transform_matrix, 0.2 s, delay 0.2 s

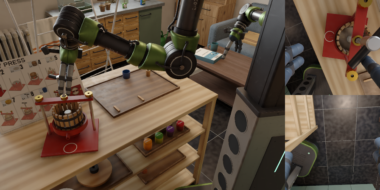R 595 -224 153, 5 2 -100, 52 -85 1, 126, tips 0 -75 146, 12 74 147, -12 74 147. L 158 636 293, -10 24 -97, 100 3 -9, 92, tips 0 55 145, 12 -54 147, -12 -54 147. Base. Camera -570 470 718, 82 -12 -56, -15 -99 0
right matrix: 0.853 0.519 0.049 0.595 0.519 -0.855 0.024 -0.224 0.054 0.005 -0.999 0.153; gripper: 0.126; thumb: 0.000 -0.075 0.146; index: 0.012 0.074 0.147; middle: -0.012 0.074 0.147
left matrix: -0.009 0.995 -0.098 0.158 0.970 0.033 0.242 0.636 0.244 -0.093 -0.965 0.293; gripper: 0.092; thumb: 0.000 0.055 0.145; index: 0.012 -0.054 0.147; middle: -0.012 -0.054 0.147
base: 0.000 0.000 0.000

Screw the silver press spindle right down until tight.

right matrix: 0.853 0.519 0.050 0.595 0.519 -0.855 0.024 -0.224 0.055 0.006 -0.998 0.153
left matrix: -0.009 0.995 -0.101 0.130 0.970 0.033 0.240 0.679 0.242 -0.096 -0.966 0.290
